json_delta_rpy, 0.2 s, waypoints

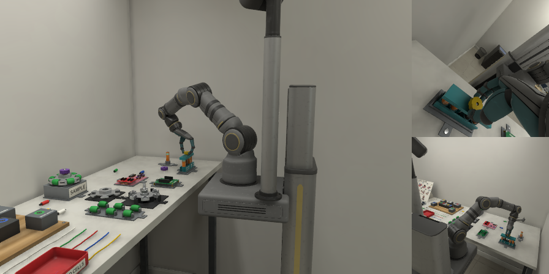R 356 -288 96, 0 0 -100, -98 22 0, 23, tips 13 20 104, 20 55 106, 5 55 105. Base. Camera -125 1271 436, 24 -96 -16, -97 -24 0

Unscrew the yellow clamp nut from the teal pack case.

{"arm": {"position": {"x": 0.2, "y": -0.2, "z": 0.4}, "rotation": {"roll": 0.0, "pitch": 0.0, "yaw": 26.5}, "grip": 0.07, "thumb": {"thumb_x": 1.0, "thumb_y": 15.0, "thumb_z": -3.0}, "index": {"index_x": -1.0, "index_y": -6.0, "index_z": -2.0}, "middle": {"middle_x": 0.0, "middle_y": -7.2, "middle_z": -1.6}}, "base": {"forward": 0.6, "left": 0.2, "turn_left": 0.0}}
